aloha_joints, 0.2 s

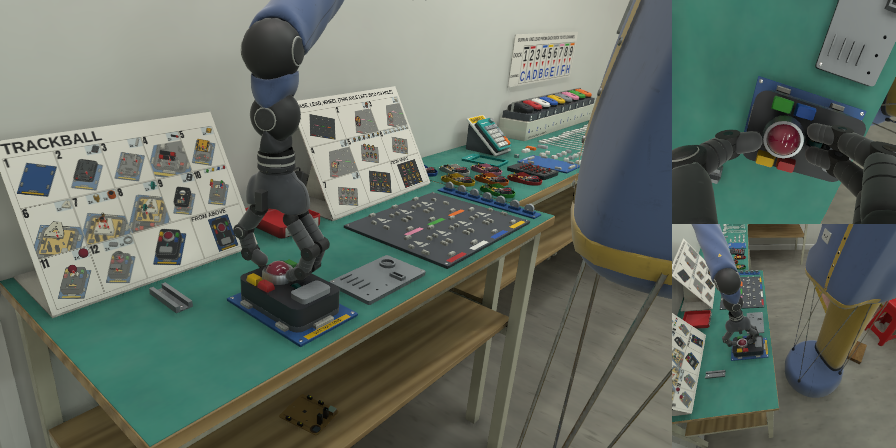R joints 101 13 -122 113 -59 -2 10, 612 26 56, 0 -1 -100, -100 7 0, 52, tips 0 -37 161, 15 37 164, -15 37 163. Torso joints 738. Camera 165 733 483, 40 -83 -38, -90 -44 3
[1.759, 0.234, -2.136, 1.975, -1.030, -0.027, 0.180, 0.34, 0.000, -0.037, 0.161, 0.015, 0.037, 0.164, -0.015, 0.037, 0.163, 0.738]

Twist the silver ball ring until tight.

[1.755, 0.230, -2.147, 1.970, -1.019, -0.033, 0.178, 0.30, 0.000, -0.033, 0.159, 0.015, 0.033, 0.162, -0.015, 0.033, 0.162, 0.740]
